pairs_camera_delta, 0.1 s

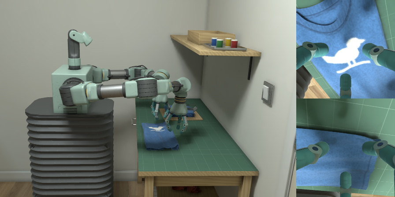R 152 163 1568, -9 96 26, -32 22 -92, 53, tips 0 -35 147, 30 17 147, -30 17 147. L 65 105 1767, -6 97 26, 98 0 20, 54, tips 0 35 146, 31 -17 146, -30 -17 146. Base. Camera 672, 3 -96 -28

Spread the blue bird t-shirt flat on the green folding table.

R: position x=+0 y=-3 z=+24 rotation rx=+1.1 ry=-10.7 rz=-3.5 grip=+1 thumb thumb_x=+0 thumb_y=+0 thumb_z=+0 index index_x=+0 index_y=+0 index_z=+0 middle middle_x=-1 middle_y=+0 middle_z=+0 | L: position x=-18 y=+9 z=-22 rotation rx=+0.4 ry=-10.9 rz=-3.8 grip=-1 thumb thumb_x=+0 thumb_y=+0 thumb_z=+0 index index_x=+1 index_y=+0 index_z=+0 middle middle_x=+0 middle_y=+0 middle_z=+0 | base forward=+0 left=+0 turn_left=+0.0
